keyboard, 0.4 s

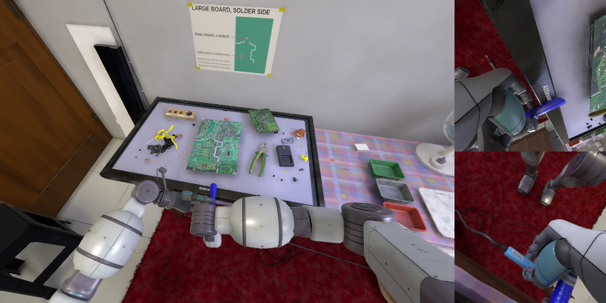R -40 803 241, 9 73 68, -10 68 -72, 13, tips 22 41 153, 30 75 154, 6 75 154. L -72 713 297, 100 0 -3, 0 -100 1, 20, tips 21 -38 153, 29 -79 154, 6 -78 155. Base. Head 0 52. Camera 1323, 0 78 62, 100 0 0

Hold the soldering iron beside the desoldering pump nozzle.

R> d1 w2 x13 L> x15
